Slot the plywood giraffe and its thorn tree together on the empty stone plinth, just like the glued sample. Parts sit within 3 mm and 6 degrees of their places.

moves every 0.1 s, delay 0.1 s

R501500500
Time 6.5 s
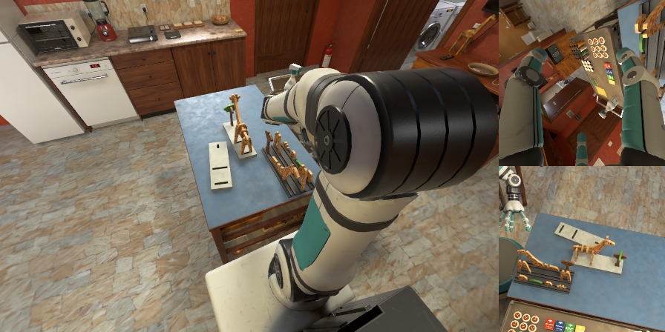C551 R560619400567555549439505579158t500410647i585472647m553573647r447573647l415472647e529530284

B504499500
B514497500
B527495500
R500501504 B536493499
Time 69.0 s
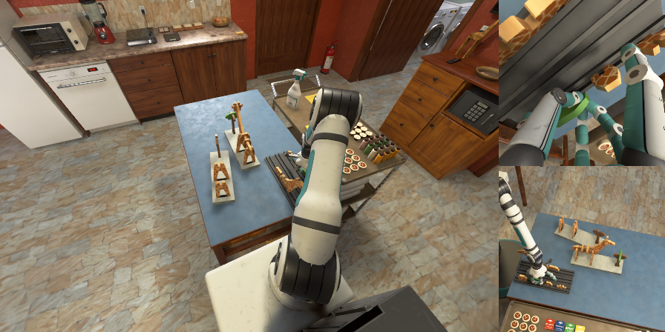C551 R573716420511598514593485535008t500489646i590471644m506511646r493511645l407470644e550573352

R498496499
R496491500499499500500m488474479r512477481l500500499
R491482501497497499500
R484473501495495499500
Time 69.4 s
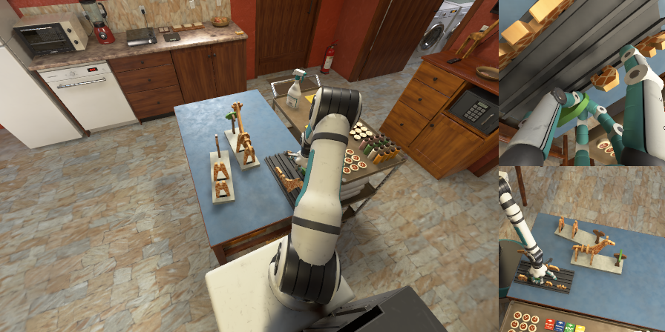C551 R572714420511599512592485536008t500489646i589471645m506510646r493511645l409471645e549572351

R477464501494494498500r511477482l502500501
R473459500492493498500
R471457498491492497500
R471457497491492497500
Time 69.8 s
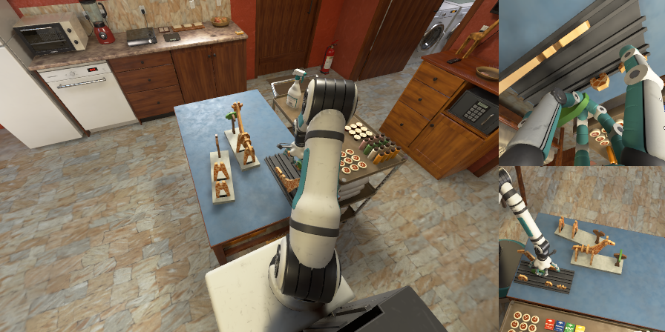C551 R560697420514599503587486548008t500489646i589472645m506510645r493510645l411471645e541563347

R471458497492493497500
R471461498492492498500
R469468504494490499500m489474480
R466476511496489501500
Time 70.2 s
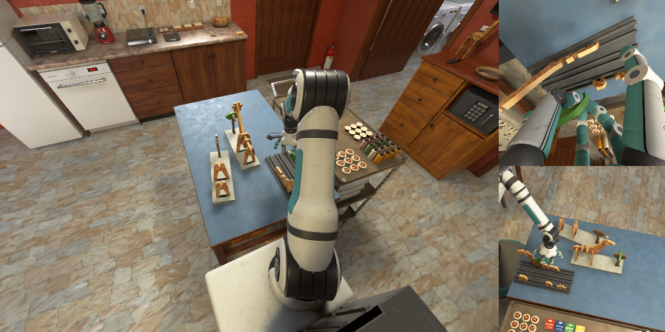C551 R548681420518598495580489559008t500489646i589472645m506510646r493510645l411471645e533557343

R461485518497487503500
R458492522499486505500
R457495523500485505500r510476482
R456495522500484506500
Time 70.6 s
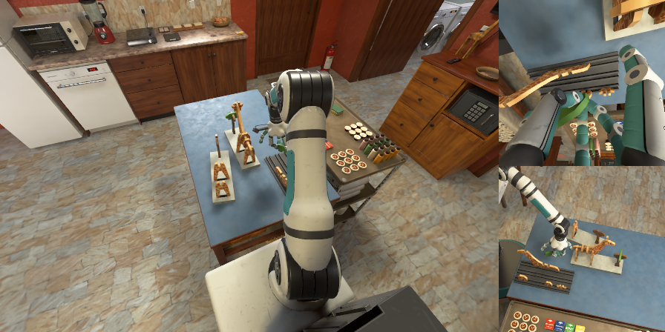C551 R533677428514599495569494573008t500489646i589472645m506510646r493510645l411471645e528560344

R454494520501484506500
R453494518501484506500
R453493516501484506500m490473479
R453494514501484507500
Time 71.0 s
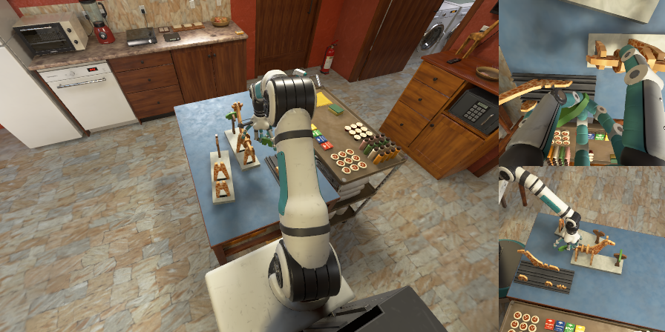C551 R510674438506600498547499588008t500489646i589472645m506510645r493510645l411471645e520566348

R452493512501484507500
R451494511501484506500
R451493510501484506500m490473480r509476483
R451495509502484506500
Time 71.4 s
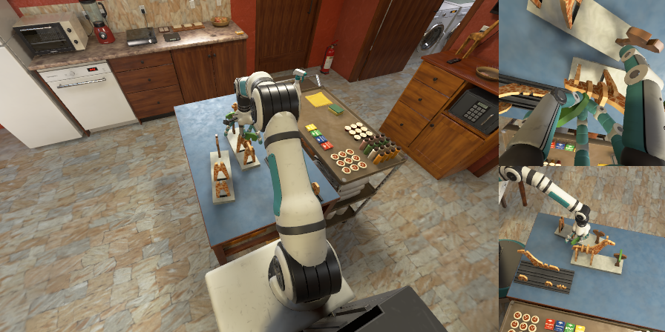C551 R491672442499600499528501596008t500489646i589472645m506510645r493510645l411471645e515570350

R452497510503485505500
R453500512503485503500
R453504514503486502500
R454508514504487502500
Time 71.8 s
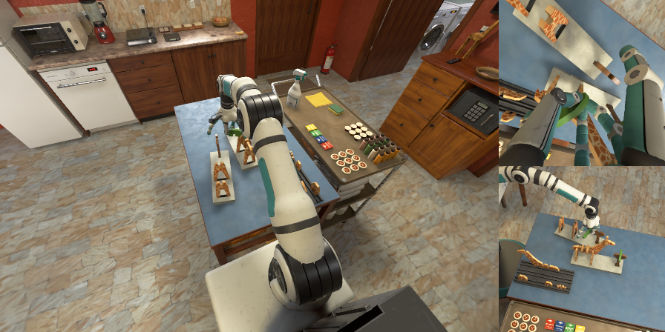C551 R468672448493600502503498600008t500489646i589472645m506510645r493510645l411471645e505581354

R456510511505488502500
R461511508505489501500
R470510504504491501500
R480510502502494501500m491473480r508476483
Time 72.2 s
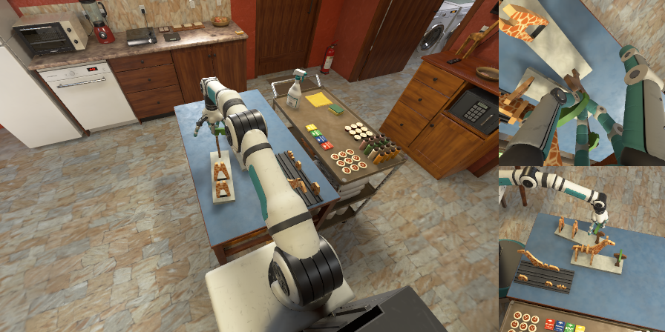C551 R452676452491599506488493599007t500489646i589472645m506510645r493510645l411471645e498592356

R491507501
R498505499
R501501499501500501500
hold
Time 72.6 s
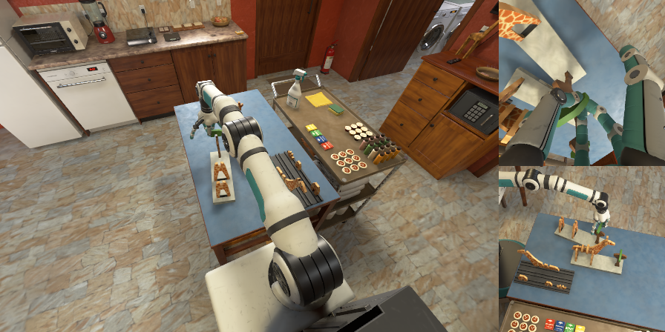C551 R448680453490599507484492598008t500489646i589472645m506510645r493510645l411471645e496598357

R502498499
hold
Rm492473481r507476484
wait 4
R503499499
hold
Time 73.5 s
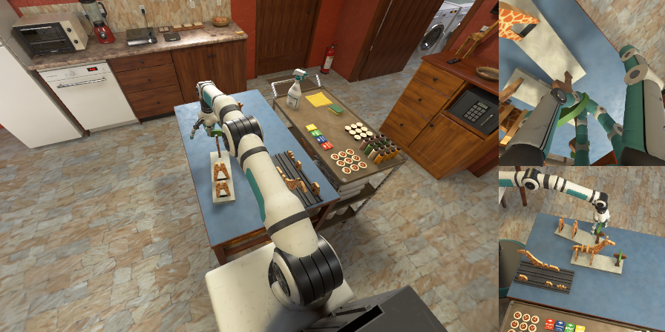C551 R448680453490599507484491598008t500489646i589472645m507510645r493510645l411471645e496598357

hold
hold
hold
Rt500531474m493473481r506476484
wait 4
R502500499500499499500
R502502499
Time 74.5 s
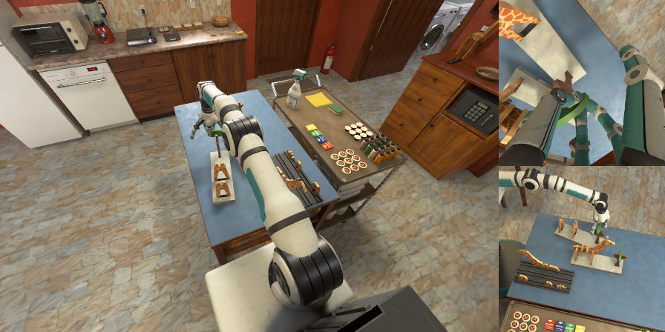C551 R449680453490599507484491598008t500489646i589472645m507510645r493510645l411471645e496598357

R502504498500500500500
R502504498
R501504499
R501505499m494473481r505477484
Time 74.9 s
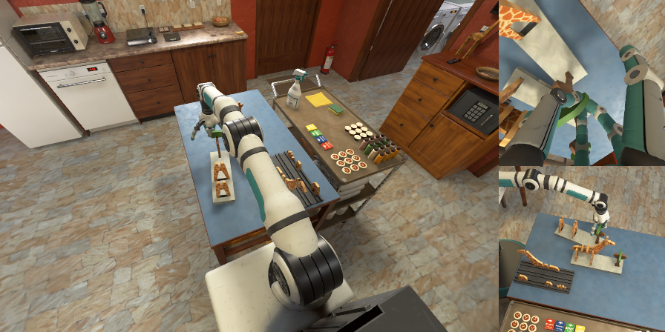C551 R449682453490599507484492598008t500489646i589472645m507510645r493510645l411471645e496598357

R501505499
R502504499
R502504499
R502504499
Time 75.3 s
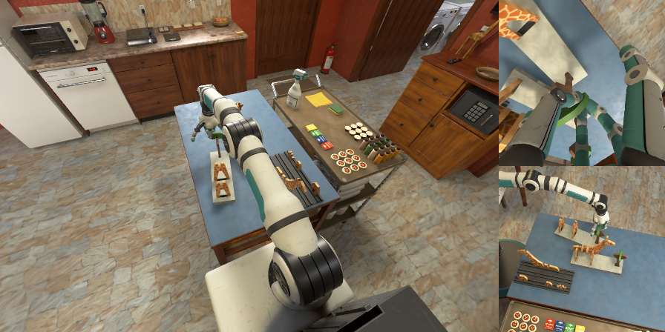C551 R449684453490599507484492598008t500489646i589472645m507510645r493510645l411471645e496600357

R501504499
R501504499
R501504498m495473481r504477485
R502505498
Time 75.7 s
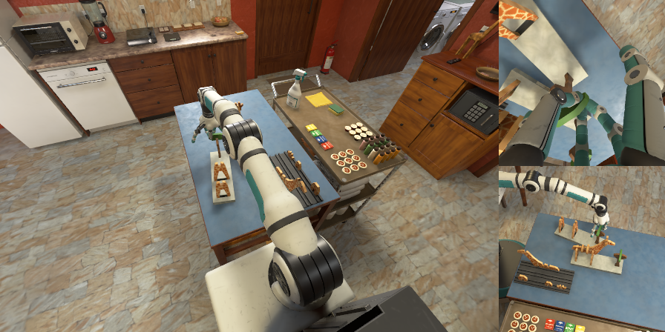C551 R449687453490599507484492598008t500489646i589472645m507510645r493510645l411471645e495601357

R502505499
R502505499
R501504499
R501504499
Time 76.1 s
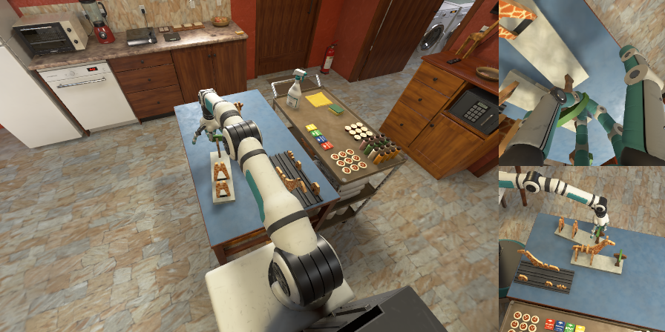C551 R449689453490599507484492598008t500489646i589472645m507510645r493510645l411471645e495603358

hold
R502500499
hold
hold
Rm495473482r503477486
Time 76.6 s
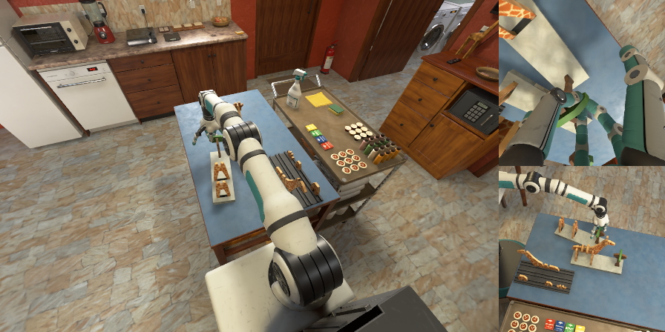C551 R449690453490599507484492598008t500489646i589472645m507510645r493510645l411471645e495603358

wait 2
Rt500518489m495486492r504489494
Rt500501500m500499500r501500500
Rt500499500m501500500r499500500
Rm501500499r499500499
Rt500500499m501500499r499500499
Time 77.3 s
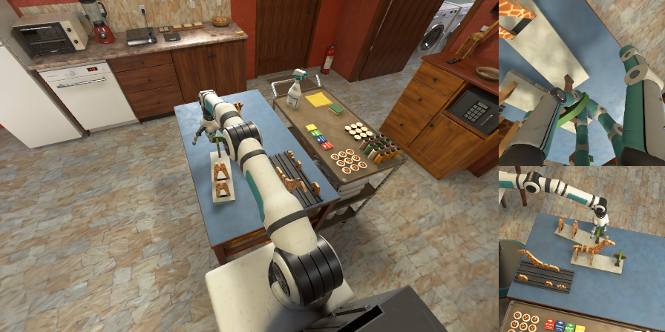C551 R449690453490599507484492598011t500486647i589472645m507511646r493511646l411471645e495603358

Rt500500499m501500499
Rt500499499m502501500r498501500
R501499498t500499499m502501500r498501500
Rt500499499
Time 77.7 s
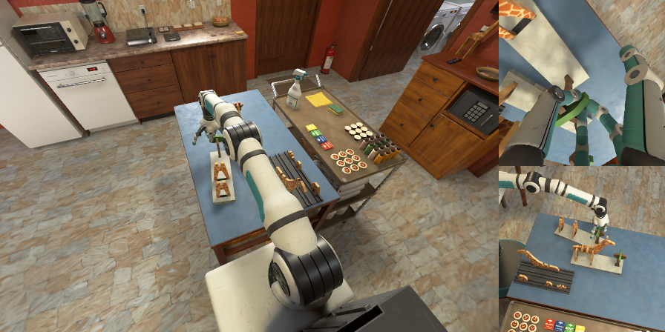C551 R449690453490599507484492598014t500485646i589472645m509512646r491512645l411471645e495603358

Rm500501500
hold
hold
R502496499
R502491498
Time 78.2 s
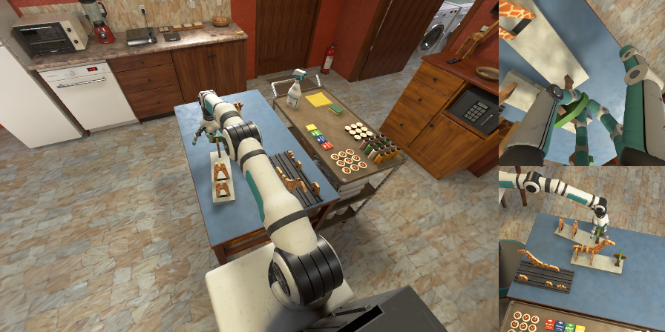C551 R449690453490599507484492598016t500484645i589472645m509513646r490513645l411471645e495603358

R502484498t500499501i504499498l496499498
R504479498500501500500i509497495l491497495
R510477498499503499500
R518477498498505498500t500497500i510496494m502502500r498503501l489497493
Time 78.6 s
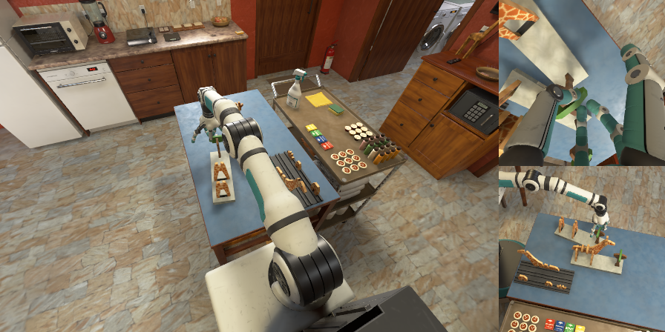C551 R450683453491599507485492598017t500483646i594470642m509513646r490513645l406469643e496597357

R530480496497509497500t500494500i512496492m504506501r496506501l488496492
R540483495496513497500t500493500i512496491m505506501l488497492
R547485492495516496500i509497493r497504501l490497492
R549487489495517495500i506498495
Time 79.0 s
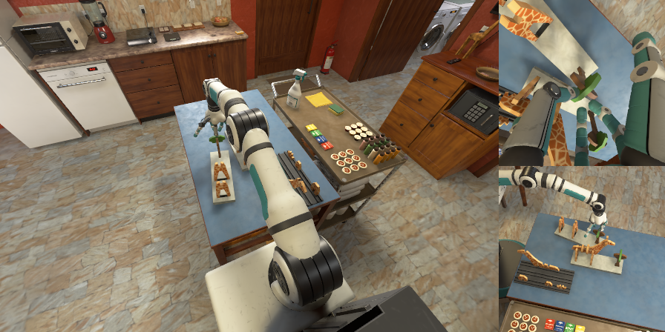C551 R460676451495600504497496600027t500478646i606466635m512517646r487517646l393465635e500590356

R550489486495517495500i504498497l497499497
R550490485495517494500l496499496
R549493484495518494500l496499496
R548497483495518495500
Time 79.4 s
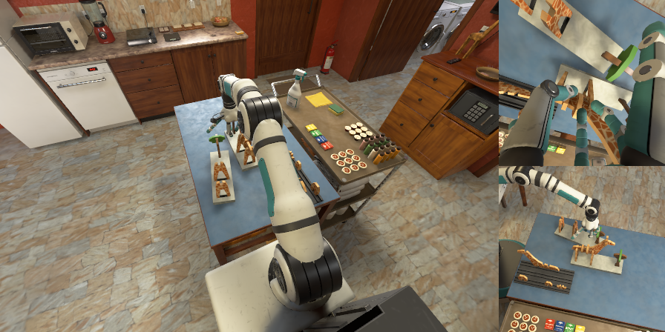C551 R484672445503600497525502597032t500476646i613463629m514519647r486519646l390465632e510577354

R549500481496517495500
R548501480496517495500
R547501478496518495500
R546502476496518495500
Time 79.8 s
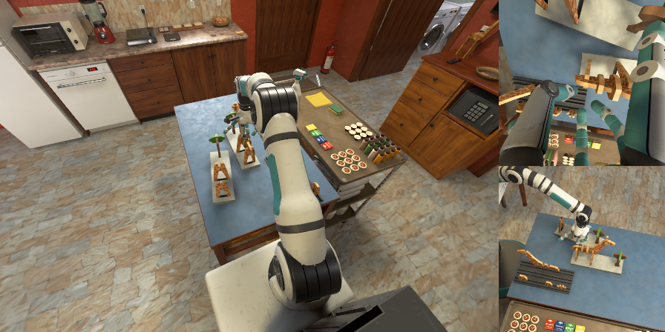C551 R504672437508599489550505587032t500476646i612463629m514519647r486519647l390465632e518570351

R545502474496517494500
R543502472495517494500
R540506471494516494500
R538512470493515494500
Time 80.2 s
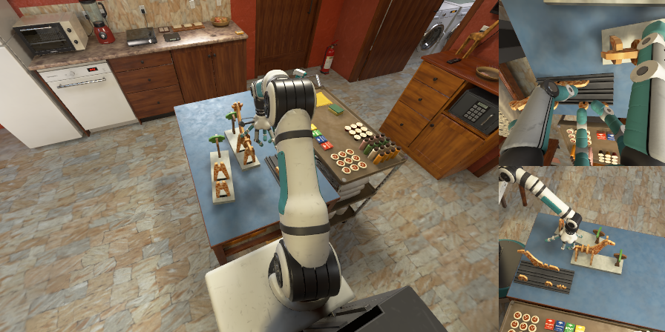C551 R523673426512597480571506571032t500476646i612463629m514519647r486519647l390465632e525565348

R535519471492514493500
R531524472490514492500
R529528472489513491500
R527529473488512491500
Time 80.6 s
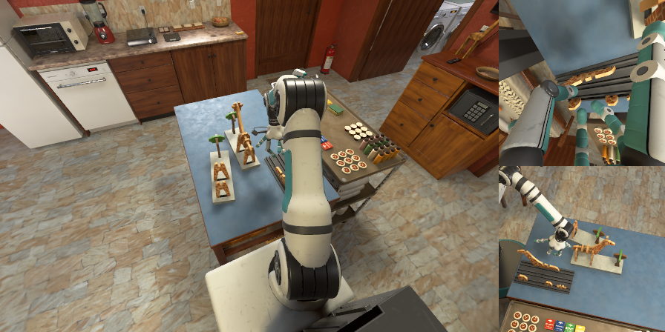C551 R537682414516592465584505553032t500476646i612463629m514519647r486519647l390465632e529569351

R526528472489510491500
R523525474490509492500
R518521478493507494500
R511516484495505496500
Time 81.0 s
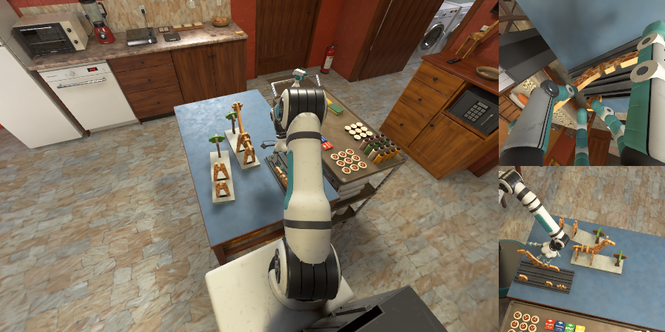C551 R547692403520584450591502541032t500476646i612463629m514519647r486519647l390465632e532575355

R506510490497502497500
R503506495
hold
hold
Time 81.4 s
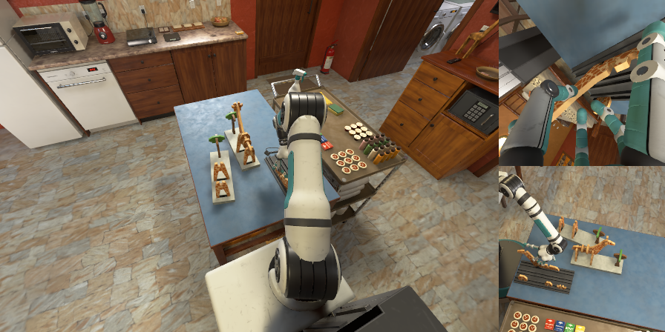C551 R550698399522581445593500537032t500476646i612463629m514519647r486519647l390465632e533579357

hold
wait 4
R499499499
hold
R499499499
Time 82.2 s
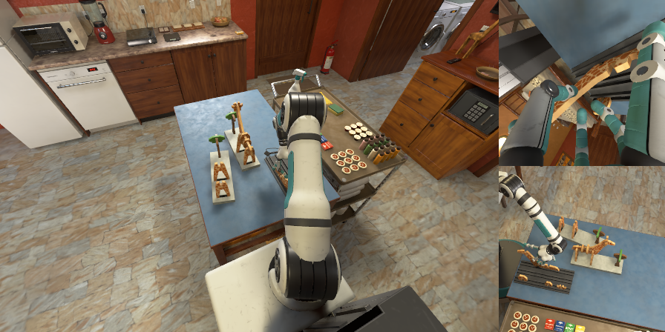C551 R550698399522581445593500537032t500476646i612463629m514519647r486519647l390465632e533579357

hold
hold
R501508496
R502517494
R503522492
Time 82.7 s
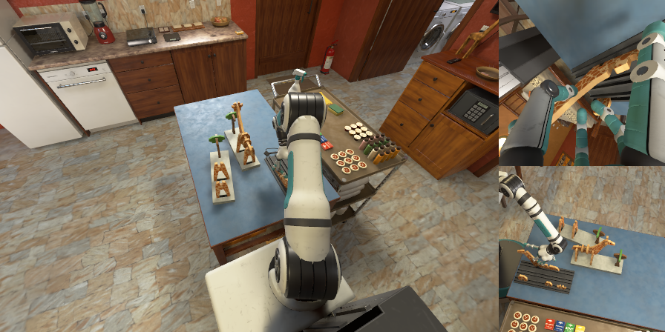C551 R550700398522581445593500537032t500476646i612463629m514519647r486519647l390465632e533581358

R503520493500501500500
R502516494
R501511495
R501506497
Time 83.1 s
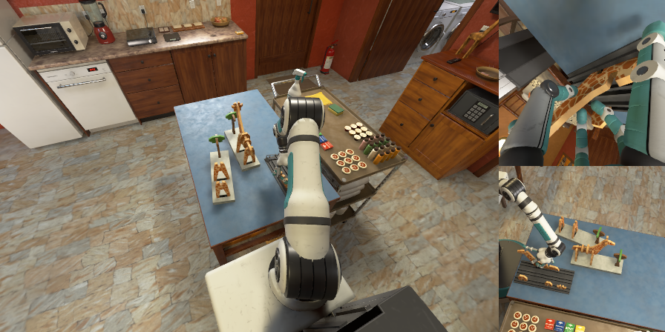C551 R551708396521581445593500536032t500476646i612463629m514519647r486519647l390465632e534584359

R500503498
hold
hold
Rt500501500m499499500r501499500l497499497
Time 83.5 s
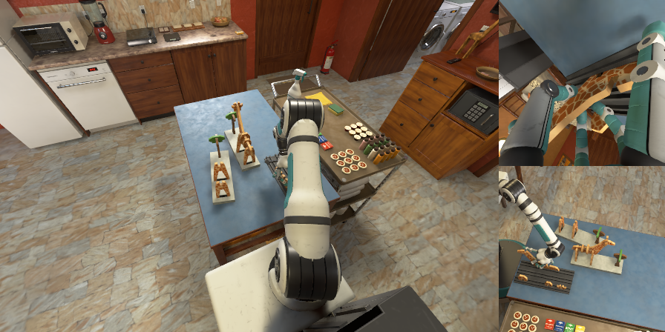C551 R551710395521581445593500536032t500476646i612463629m514519647r486519647l390465632e534585360

Rt500504500m497496500r503496500
hold
Rt500504500m497496500r503496500
Rt500504500m497496500r503496500
Rt500504500m497496500r503496500
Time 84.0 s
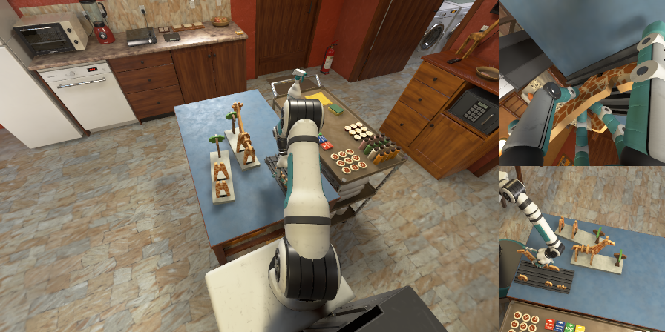C551 R551710395521581445593500536023t500480646i612463629m512516647r489515647l390465632e534585360

Rt500504501m497496500r503496500
Rt500504501m497495500r503496500
Rt500505500m496495500r504495500
Rt500506499m496495499
